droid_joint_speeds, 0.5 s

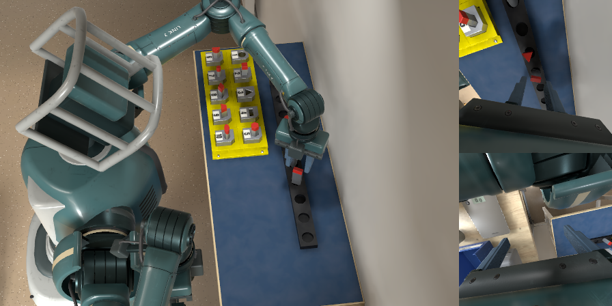R joints 170 76 -110 134 -33 115 -111, 180 -281 304, 0 0 -100, 0 100 0, 110. L joints 102 31 -106 96 -81 79 123, 472 118 69, 0 0 -100, 87 -50 0, 36. Torso joints 373. Base. Camera 218 -812 1429, 6 58 -81, 99 -11 -1

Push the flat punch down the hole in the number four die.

[0.00, 0.00, 0.00, 0.00, 0.00, 0.00, 0.00, 0.00, -0.10, -0.02, -0.05, -0.02, -0.09, -0.09, 0.04, 0.68, 0.000, 0.000, 0.000, 0.000]
